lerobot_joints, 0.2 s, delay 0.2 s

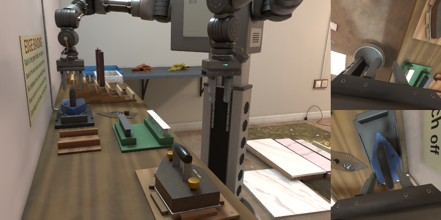R joints 103 62 -122 105 -69 1 -102, 453 -468 132, 0 0 -100, 80 -60 0, 56. L joints 107 29 -120 132 -64 -2 63, 397 209 171, 0 0 -100, 81 -58 0, 38. Torso joints 766. Camera 1179 590 367, -77 -58 -26, -60 80 1
{"right_j1.pos": 103.1, "right_j2.pos": 62.3, "right_j3.pos": -122.0, "right_j4.pos": 104.6, "right_j5.pos": -69.1, "right_j6.pos": 0.9, "right_j7.pos": -102.2, "right_grip.pos": 50, "left_j1.pos": 107.4, "left_j2.pos": 28.8, "left_j3.pos": -120.0, "left_j4.pos": 131.8, "left_j5.pos": -64.0, "left_j6.pos": -2.2, "left_j7.pos": 62.6, "left_grip.pos": 35, "t1.pos": 766.3}

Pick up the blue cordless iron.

{"right_j1.pos": 99.0, "right_j2.pos": 61.6, "right_j3.pos": -122.3, "right_j4.pos": 102.7, "right_j5.pos": -65.4, "right_j6.pos": -1.1, "right_j7.pos": -103.2, "right_grip.pos": 50, "left_j1.pos": 107.4, "left_j2.pos": 28.9, "left_j3.pos": -120.1, "left_j4.pos": 131.8, "left_j5.pos": -64.0, "left_j6.pos": -2.3, "left_j7.pos": 62.6, "left_grip.pos": 35, "t1.pos": 766.4}
